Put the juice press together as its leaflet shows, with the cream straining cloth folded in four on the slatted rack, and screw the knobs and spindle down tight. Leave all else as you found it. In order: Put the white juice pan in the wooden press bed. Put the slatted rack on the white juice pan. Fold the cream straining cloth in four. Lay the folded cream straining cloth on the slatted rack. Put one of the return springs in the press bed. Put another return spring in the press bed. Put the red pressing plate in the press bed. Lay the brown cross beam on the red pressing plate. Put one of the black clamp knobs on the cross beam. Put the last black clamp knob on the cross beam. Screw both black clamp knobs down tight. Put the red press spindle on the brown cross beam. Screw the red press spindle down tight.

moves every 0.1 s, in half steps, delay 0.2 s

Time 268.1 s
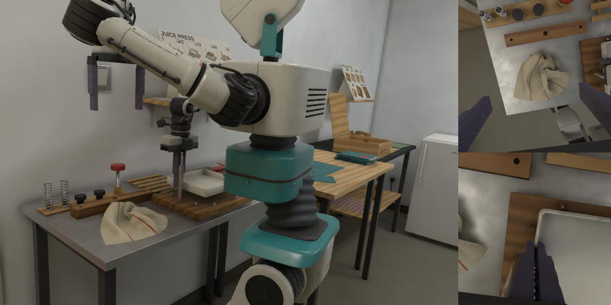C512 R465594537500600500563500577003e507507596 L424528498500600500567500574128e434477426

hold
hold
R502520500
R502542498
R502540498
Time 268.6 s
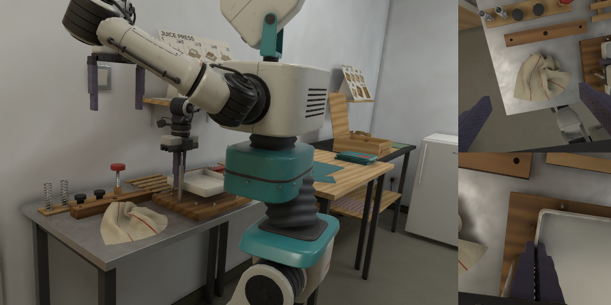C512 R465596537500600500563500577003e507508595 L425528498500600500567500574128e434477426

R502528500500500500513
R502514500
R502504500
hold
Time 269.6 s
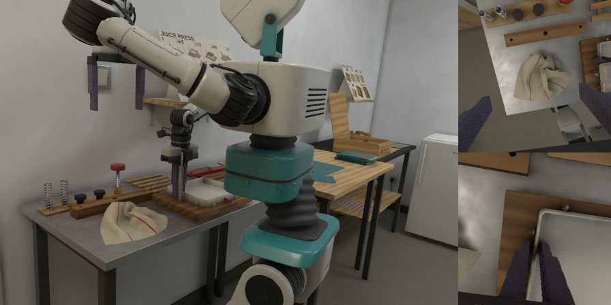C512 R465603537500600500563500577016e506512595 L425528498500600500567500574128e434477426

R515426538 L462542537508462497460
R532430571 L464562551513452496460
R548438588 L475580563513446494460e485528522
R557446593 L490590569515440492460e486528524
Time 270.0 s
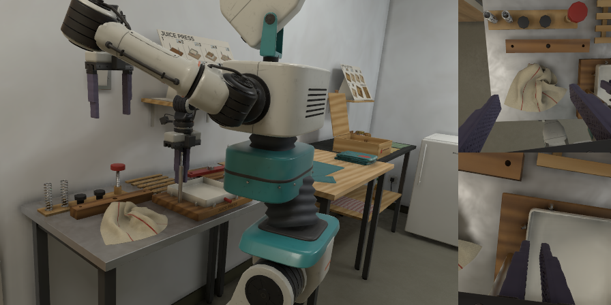C512 R467589542500600500563500577021e510505599 L418535504502600505549495587091e433479428

R565452592 L506592574515438492460
R574456588 L517592575514438490460
R578458586e619488531 L527588577514440486461
R583460583e624492522 L531584577516440484500
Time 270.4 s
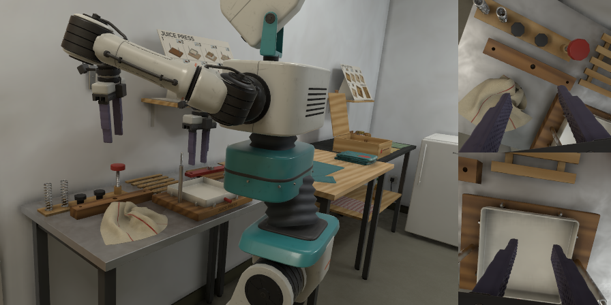C512 R480577563499600499563501577050e533499612 L416555520503599516505484599057e429486434

R588462579 L537580580517438482500
R590464576 L543576583515440480500
R595466572 L546570587513442480500
R599468569 L548564588511444479500
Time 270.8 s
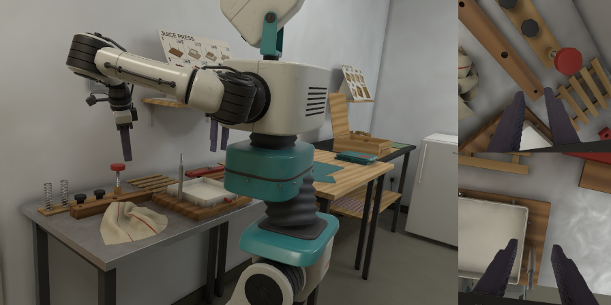C512 R501567583499600499563501577050e569500618 L424576540506595530452476585029e427497446

R604468564 L548556586511458483500
R607470556 L550548586508474489500e520528572
R609472544 L550544588505488495500e530526585
R606474534 L550538588
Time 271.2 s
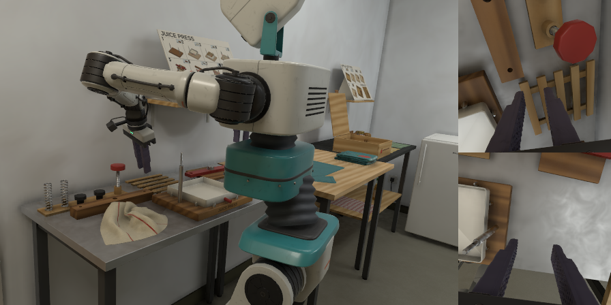C512 R521561596499600499563501577050e590507613 L433587556507593537427479565029e429503457

R588480521 L540526571
R563486509 L529514549
R532492503 L514506526
R510498501
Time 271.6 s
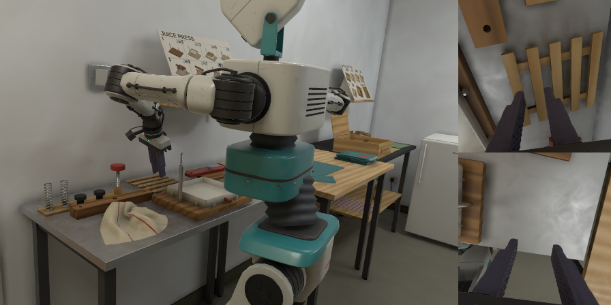C512 R541556602499600499563501578050e610517602 L442595573507592538424480562029e436509475

hold
hold
L501520510
L499540520
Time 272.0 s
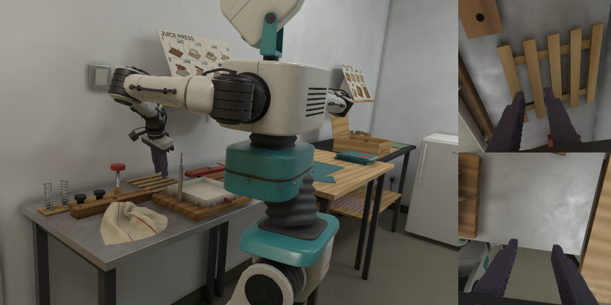C512 R544555602500600500563500578050e612518600 L443595576507592539424479562029e438510478

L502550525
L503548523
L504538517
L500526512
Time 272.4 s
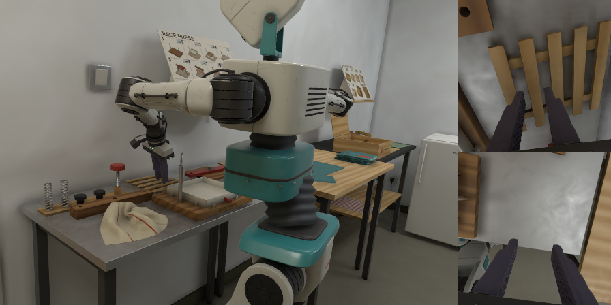C512 R544555603500600500563500577050e612518600 L444604580507592539425480562029e441516482

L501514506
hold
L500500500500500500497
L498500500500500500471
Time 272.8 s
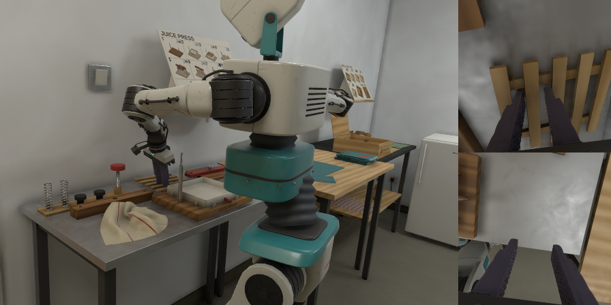C512 R544555603500600500563500577050e612518600 L444609582507592539425479562029e444521485

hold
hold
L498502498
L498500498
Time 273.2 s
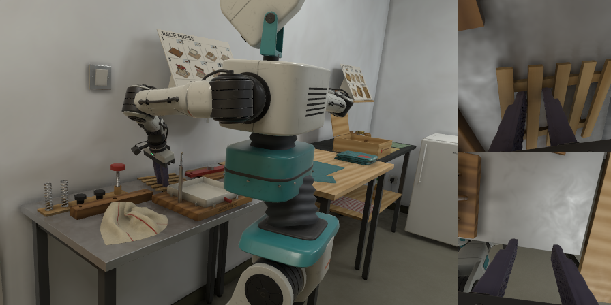C512 R544555602500600500563500577050e612518600 L444609582507592539425479562021e444521485

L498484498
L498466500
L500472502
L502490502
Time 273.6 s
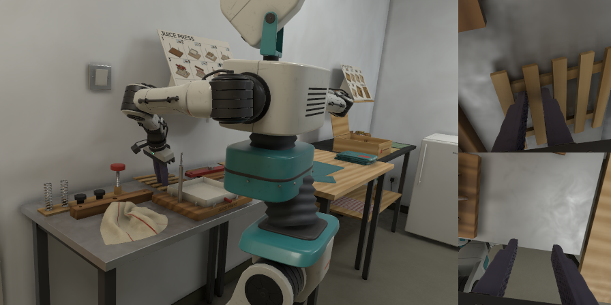C512 R544555603500600500563500577050e612518600 L444606582507592539425479562020e443520485

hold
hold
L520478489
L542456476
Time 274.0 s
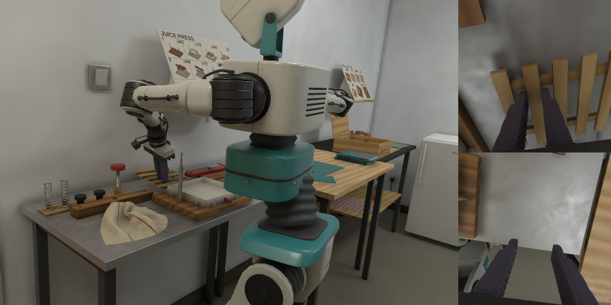C512 R544555603500600500563500577050e612518600 L444604582507592539425479562020e443518485

L558438462
L572430452
L579430445e492416475
L582436439
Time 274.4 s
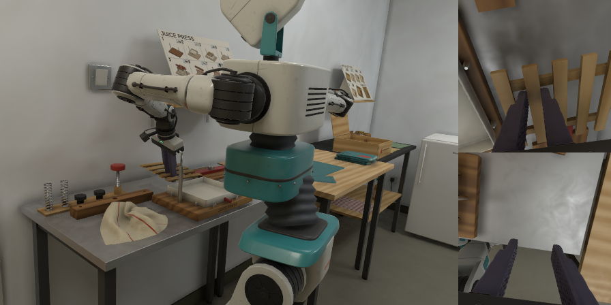C512 R544555603500600499563500577050e612518600 L454593576506592540424478562020e439509480

L581448431
L573468430
L538514461
L505552493
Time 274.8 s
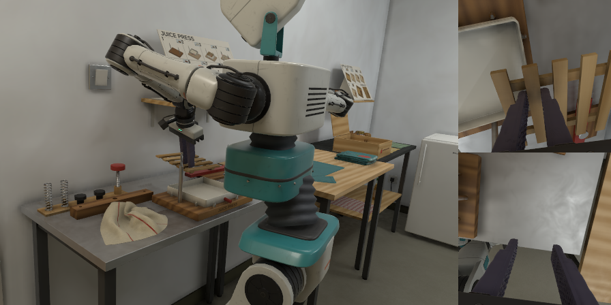C512 R544555602500600499563500577050e612518600 L472581562506592540425478562020e438491474

L521546483
L553518455
L571504440
L576506436e513482510
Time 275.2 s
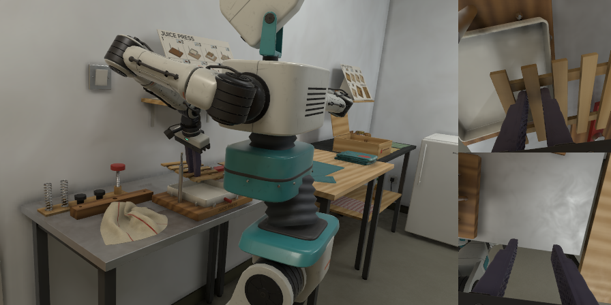C512 R544555603500600499563500577050e612518600 L480588555506592540424479561021e438490473

L558504450
L537504469
hold
L502500498
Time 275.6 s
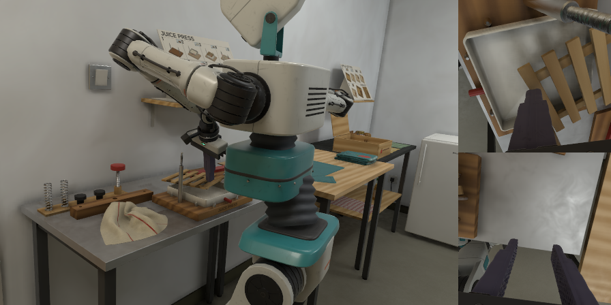C512 R544555603500600500563500577050e612518600 L493589544506592539425479562000e440488475

hold
L495496505498498500528
L488484516496492497500
L476474527491484493500
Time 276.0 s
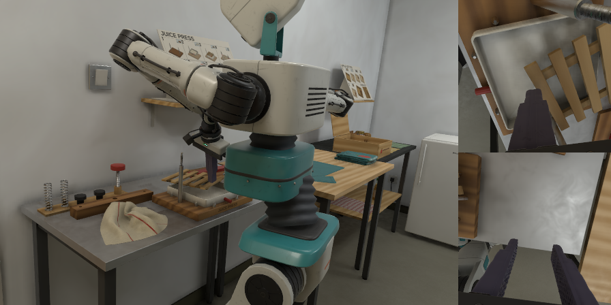C512 R544555602500600500563500577050e612518600 L493589544507592539424479562000e440488475

L458474538482472487500
L449482547478468485500
L448500551480470485500
L452516552487478490500
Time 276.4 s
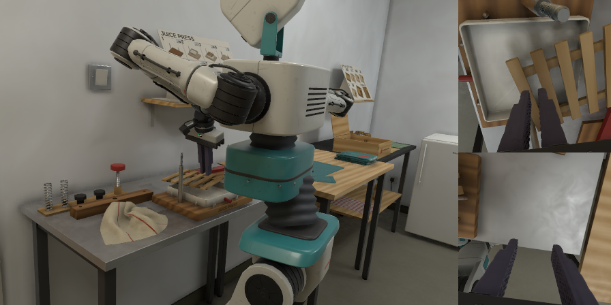C512 R544555602500600500563500577050e612518600 L486584551508595531414491550023e440487475

L461520545494490497500
L475516531
L490508515
hold
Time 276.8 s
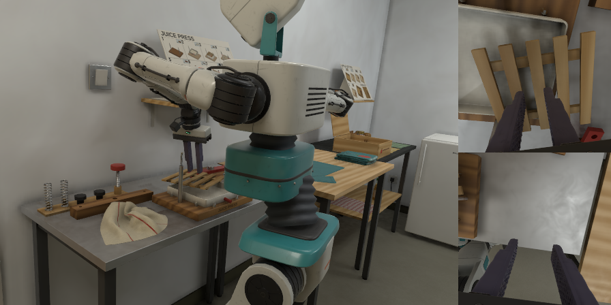C512 R544555603500600500563500577050e612518600 L476587562511597523408501539028e441496481

hold
L501520506
L505540511
L505540511
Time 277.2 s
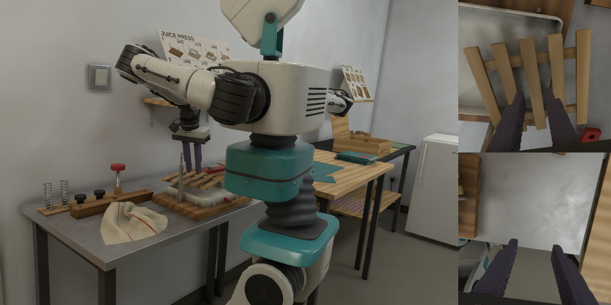C512 R544555602500600500563500577050e612518600 L475588562510597524408500539028e441496481

L503528508
L502516502
L500506500
hold
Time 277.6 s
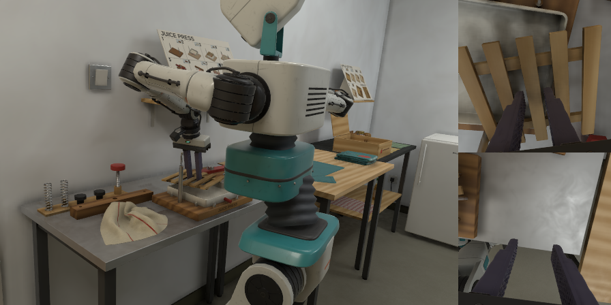C512 R544555603500600500563500577050e612518600 L476595564510597524408500539028e443501484

L500500500500498500472
hold
hold
hold
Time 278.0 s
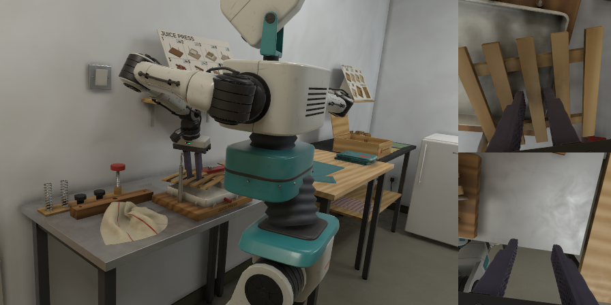C512 R544555602500600500563500577050e612518600 L476596564510597524408500539028e443501484

hold
hold
L500496500
L496484497
L493474495
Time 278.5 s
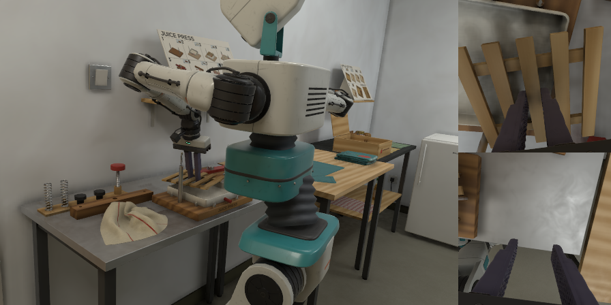C512 R544555603500600500563500577050e612518600 L476596564510597524408500539019e443501484

L488476488
L484482484
L489490490
hold
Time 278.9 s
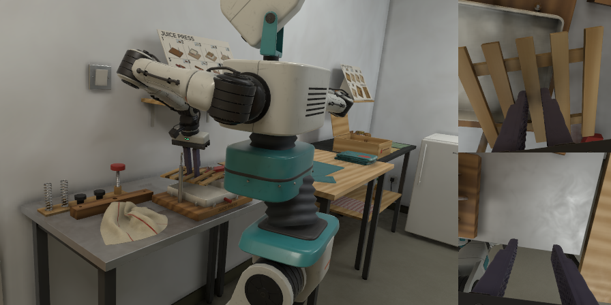C512 R544555603500600500563500577050e612518600 L475592563510597524408500538019e442499482

hold
L509500491500510500500
L519500481500520500500
L526500475500526500500e495494491
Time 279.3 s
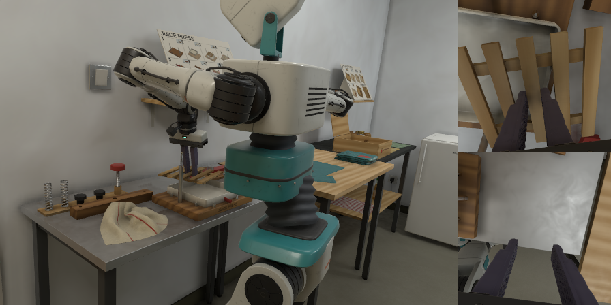C512 R544555603500600499563500577050e612518600 L473590562510597524408500539019e441498480

L530500472500528498500
L533500468498522500500
L535500465498516500500
L533500466500512500500
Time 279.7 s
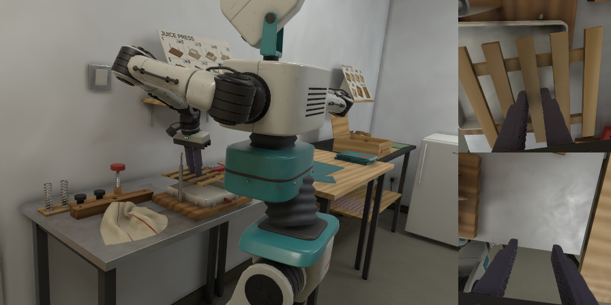C512 R544555603500600499563500577050e612518600 L480590556515597522417500556019e439497478

L528500472500508500500
L516500484
hold
hold
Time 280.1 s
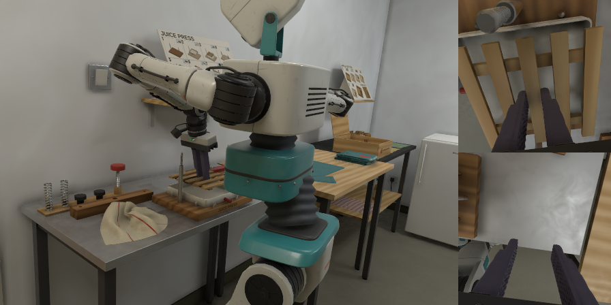C512 R544555602500600500563500577050e612518600 L487590549516597520422500563019e439495477

hold
L500518500
L500538500
L500542500
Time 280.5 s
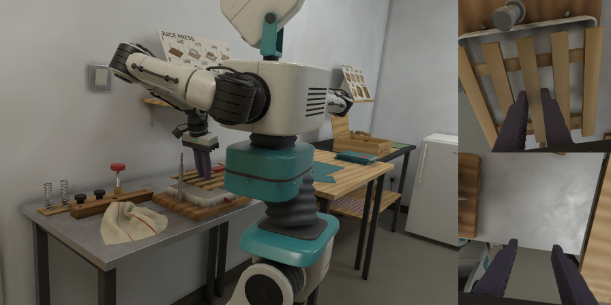C512 R544555603500600500563500577050e612518600 L487591549516597520422500563019e439496477

L500538500
L500530500
L500522500500502500510
L500510500500502500509
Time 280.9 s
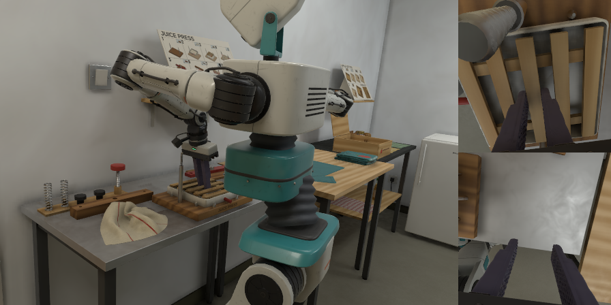C512 R544555603500600500563500577050e612518600 L487599549516597520422500563019e439501479

L500504498500500500500
L500502498
hold
hold
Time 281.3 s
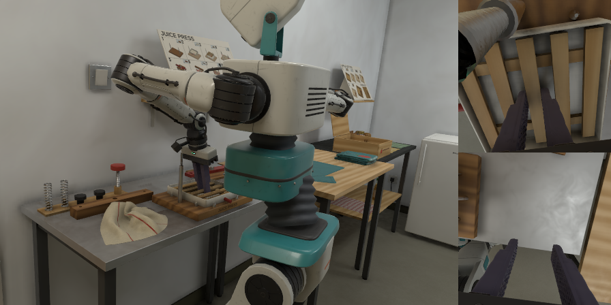C512 R544555603500600500563500577050e612518600 L487602549516597520423500563019e439502480

hold
hold
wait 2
R469502506500508500486 L505470497500498500508
R434504509500516500500 L512438488498494498500
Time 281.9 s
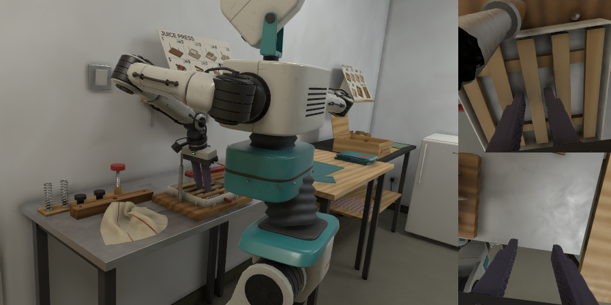C512 R544555602500600500563500577050e612518600 L487602549516597520423500563028e439502480

R406502494500522500500 L531428464494478497500e504432484
R391498474500528500500 L551426439491460495500e511422483
R394492450500530502500 L547420424489454494500e507422469
R403488427500532502500 L530412419489452494500e503424452
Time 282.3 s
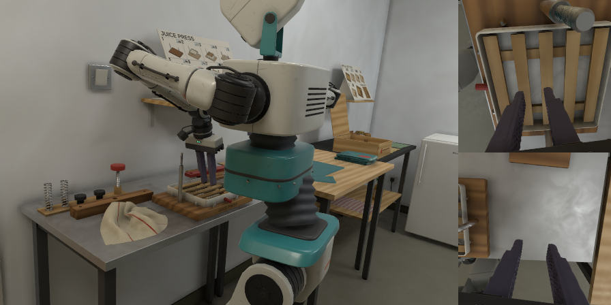C512 R525556601501600499575500566036e596509611 L494587541515597519413504549036e440489476

R414486411500532502500 L512406419489452494500e499426435
R426484400500530502500 L499404421487452494500e497434423
R435484394500524502500 L485404423487452494500e495444408
R441488390500516502500 L475404424489452494500e497452394
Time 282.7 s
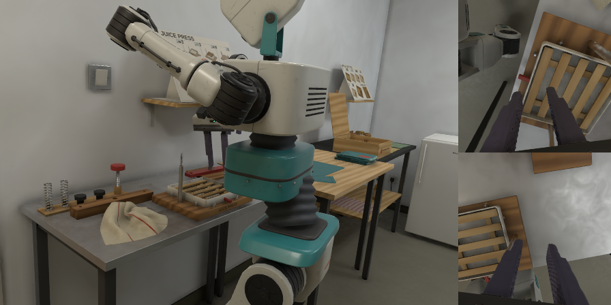C512 R506553582501600500589499546036e570498617 L498566524512598517401510514036e441472462

R444492387498508502500 L465406424489454494500e499462385
R448494385 L454410425489454494500
R450500386e385458457 L446414425489452494500
R450506386e387462445 L440418427488452496500
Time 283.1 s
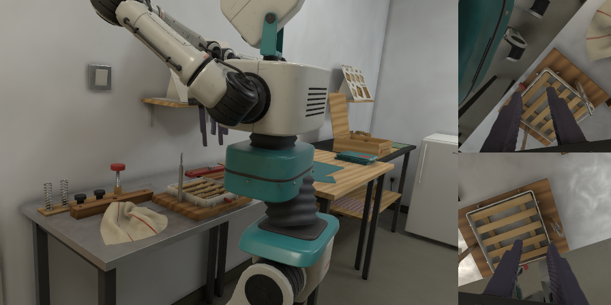C512 R495551560501600500592499539036e550490615 L492548509511598515403513482036e441465444

R450512386e388474435 L432424427490452497500
R450522388e393488428 L422432426490452497500
R447534391e400500423 L412448425490452499500
R446544399e409510420 L403464427490452499500
